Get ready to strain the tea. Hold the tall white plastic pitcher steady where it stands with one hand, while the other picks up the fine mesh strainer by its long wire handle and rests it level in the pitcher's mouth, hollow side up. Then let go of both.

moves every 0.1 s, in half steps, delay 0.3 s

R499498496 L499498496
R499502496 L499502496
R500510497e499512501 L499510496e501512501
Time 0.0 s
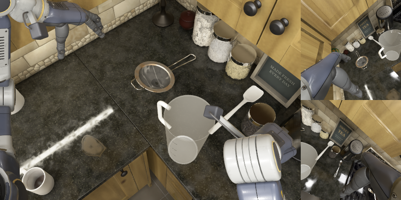C560 R551646299500600500579500561096t515488623i521606624m504606625r487607622l472604602e551628214 L448626365500600500421500439096t515512623i521394624m504394625r487393622l472396602e391641336

R500522497e499524501 L500520497e501522501
R500532497e499536501 L500530497e504532501
R499542496e500542500 L501540496e503542500
R499552496e501548499 L501552496e500552497
R500546497e500544500 L499546496e500546497
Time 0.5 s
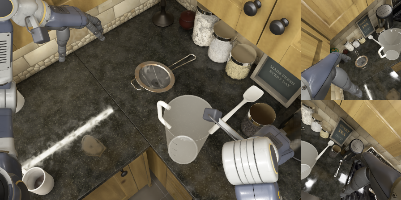C560 R551649299500600500579500561096t515488623i521606624m504606625r487607622l472604602e551630214 L448629365500600500421500439096t515512623i521394624m504394625r487393622l472396602e391644336

R500532497e499534501 L499532496e501534501
R499534496e500538500 L499534496e501536501
R500536494e500540500 L499536496e501538501
R501538496e500540500 L500538497e501540501
R500540497e499542501 L500538497e501542501
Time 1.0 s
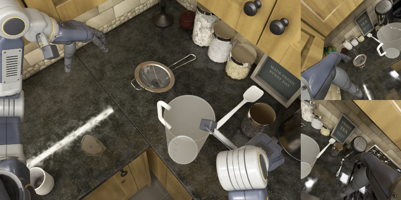C560 R551661300500600500579500561096t515488623i521606624m504606625r487607622l472604602e551641214 L448640365500600500421500439096t515512623i521394624m504394625r487393622l472396602e391655336

R499542496e499544501 L501540496e504544501
R499536496e499540501 L500536494e503540500
R500530497e499534501 L499530496e501532501
R499536496e499538501 L499536496e500538500
R499538496e500540500 L499538496e501538501
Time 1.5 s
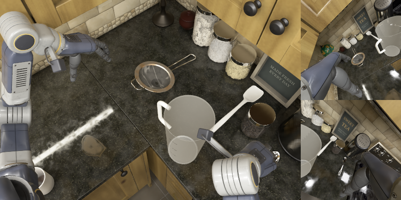C560 R551673299500600500579500561096t515488623i521606624m504606625r487607622l472604602e551653214 L448653365500600500421500439096t515512623i521394624m504394625r487393622l472396602e391667336

R500538497e500540500 L500538497e501540501
R500542497e499542501 L500540497e501542501
R500544497e499546501 L500542497e503544500
R500536497e499540501 L500536497e503538500
R499530496e500532500 L499530496e501532501
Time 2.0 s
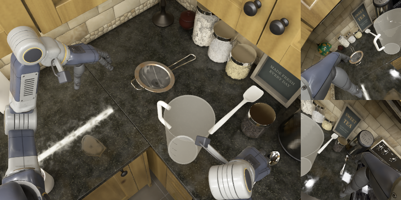C560 R551683299500600500579500561096t515488623i521606624m504606625r487607622l472604602e551663214 L448663365500600500421500439096t515512623i521394624m504394625r487393622l472396602e391677336

R499528496e499532501 L499526496e501530504
R500520497e499526504 L499518496e503522503
R500506497e500512503 L501506496e503510503
hold
hold
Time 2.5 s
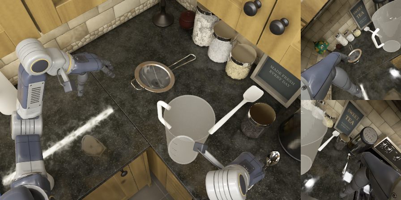C560 R551692299500600500579500561096t515488623i521606624m504606625r487607622l472604602e551674214 L448672365500600500421500439096t515512623i521394624m504394625r487393622l472396602e391687336

hold
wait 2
Rt500497499i500504498m500501499
Rt499490495i500512494m500508496r500504498l500502499
Rt499483490i500519488m500514491r500508495l499507495
Rt501481487i500519487m500516489r500518488l499513490
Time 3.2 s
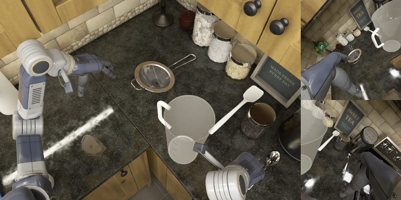C560 R551693299500600500579500561096t515488623i521606624m504606625r487607622l472604602e551675214 L448673365500600500421500439096t515512623i521394624m504394625r487393622l472396602e392688337

Rt500486488i500515488m500515488r500519486l499514487
Rt502492493i500508492m500511492l498514486
Rt501496496m500507494r500508494
Rt500499498r500503497
Rm500501499l499504496 Lt512506498m500491499r499493498l498496498
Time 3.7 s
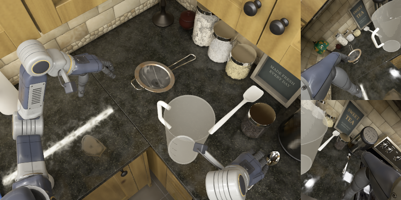C560 R551693299500600500579500561096t515466609i521628610m504626612r487626609l471617592e551675214 L448673365500600500421500439096t515512623i521394624m504394625r487393622l472396602e392688337

Lt515515493m500485496r498486494l497496497
Lt515518491m500485495r497486494l495496498
Lt513513492m501485494r497486493l496496497
Lt512506495m501486493r498487492
Lt515502496m500486492r499487491l498496497
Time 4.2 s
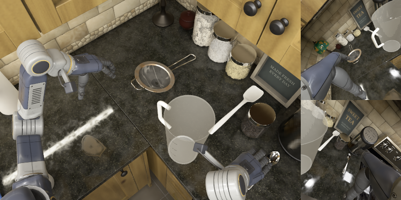C560 R551693299500600500579500561096t515464606i521630607m504630608r487631604l469624584e551675214 L448673365500600500421500439096t527522619i521394624m504383623r486383618l470394601e392688337

Lt515501495m500487492r499488490l498494495
Lt515502494r499489490l498495495
Lt514503493m500494497r499492492l499496496
Lt512501494m500495497r499495495l498494494
Lt514501492m500495497r500497497l497493492
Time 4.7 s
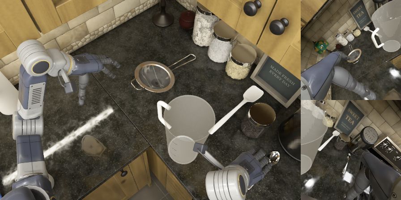C560 R551693299500600500579500561096t515464606i521630607m504630608r487631604l469625584e551675214 L448673365500600500421500439096t550528612i521394624m504361612r483363605l465387596e392688337

Lt514502491m500495497l498493493
Lt513499492m500496497
Lt513500490m500496497
Lt513501489m500496496l500500499
L499498496t512498490m500496496l499499498
